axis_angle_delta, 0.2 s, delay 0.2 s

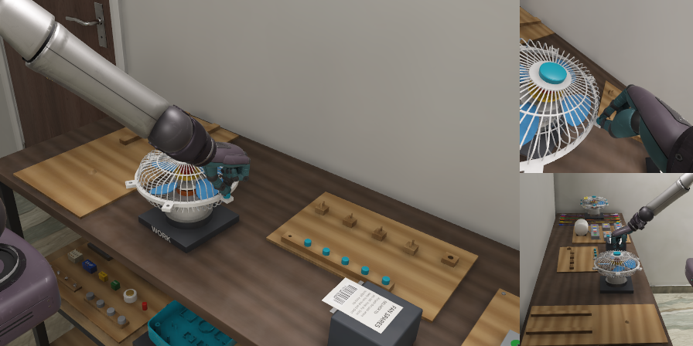R 484 -158 148, 15 -1 -99, 99 -7 15, 0, tips 15 42 123, 18 52 126, 6 44 67, -10 42 59, -22 41 54. Base. Camera -213 -782 751, 68 52 -52, 63 -78 3

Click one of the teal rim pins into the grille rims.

position: 0.1 0.0 1.4; rotation: 0.26 0.96 0.09 0.7; gripper: 0.3; thumb: 0.0 -1.0 0.1; index: -0.2 0.9 -0.1; middle: 0.0 0.0 0.7; ring: 0.0 -0.1 0.3; little: 0.1 -0.2 0.5
base: 0.0 0.0 0.0
